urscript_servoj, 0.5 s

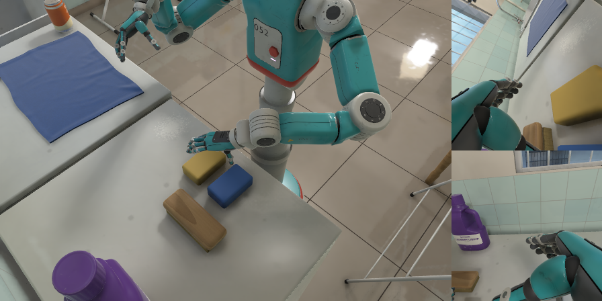R joints 39 31 -1 129 51 -87 76, 376 -116 262, 31 79 -53, 94 -34 4, 63, tips 10 -8 81, 14 69 82, 3 70 83, -8 70 80, -19 69 68. L joints 53 54 -55 105 80 -45 -27, 386 103 100, 25 -15 -96, -44 86 -25, 63, tips 9 17 76, 14 -79 77, 2 -79 77, -8 -80 75, -18 -76 62. Torso joints 386. Camera 671 448 729, -41 -43 -81, -70 71 -2
servoj([0.6892, 0.5457, -0.0115, 2.2546, 0.8822, -1.5243, 1.3259]) # right
rq_move(0) # right
set_thumb([0.010, -0.008, 0.081]) # right
set_index([0.014, 0.069, 0.082]) # right
set_middle([0.003, 0.070, 0.083]) # right
set_ring([-0.008, 0.070, 0.080]) # right
set_little([-0.019, 0.069, 0.068]) # right
servoj([0.9306, 0.9420, -0.9576, 1.8310, 1.4036, -0.7840, -0.4701]) # left
rq_move(0) # left
set_thumb([0.009, 0.017, 0.076]) # left
set_index([0.014, -0.079, 0.077]) # left
set_middle([0.002, -0.079, 0.077]) # left
set_ring([-0.008, -0.080, 0.075]) # left
set_little([-0.018, -0.076, 0.062]) # left
set_torso([0.386])

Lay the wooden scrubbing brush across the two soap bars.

servoj([0.9191, 0.8933, -0.8652, 1.6425, 1.0939, -0.7596, 0.2345]) # left
set_thumb([0.010, 0.018, 0.075]) # left
set_index([0.014, -0.080, 0.075]) # left
set_middle([0.002, -0.081, 0.076]) # left
set_ring([-0.008, -0.081, 0.073]) # left
set_little([-0.019, -0.078, 0.060]) # left
